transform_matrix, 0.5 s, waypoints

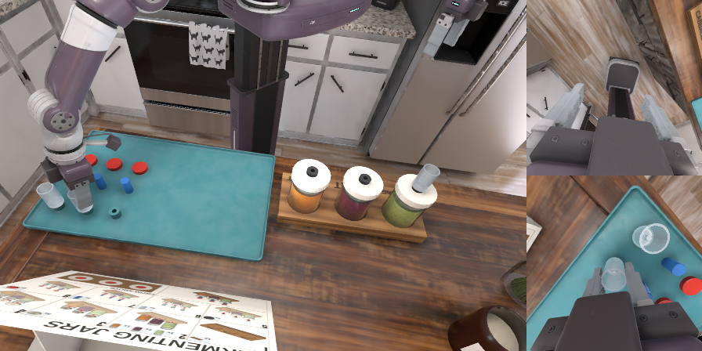R 118 -748 61, 2 -18 -98, -99 -10 0, 35. L 384 151 300, 0 0 -100, 0 -100 0, 94. Base. Camera 664 -715 641, -46 45 -76, 63 77 8
right matrix: 0.099 -0.995 0.016 0.118 -0.979 -0.101 -0.180 -0.748 0.180 0.002 -0.984 0.061; gripper: 0.035
left matrix: 1.000 0.000 -0.002 0.384 0.000 -1.000 0.002 0.151 -0.002 -0.002 -1.000 0.300; gripper: 0.094
base: 0.000 0.000 0.000

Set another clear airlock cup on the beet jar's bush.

right matrix: 0.104 -0.994 0.017 0.120 -0.978 -0.105 -0.181 -0.746 0.181 0.002 -0.983 0.080; gripper: 0.025
left matrix: 1.000 0.000 -0.001 0.384 0.000 -1.000 0.001 0.151 -0.001 -0.001 -1.000 0.300
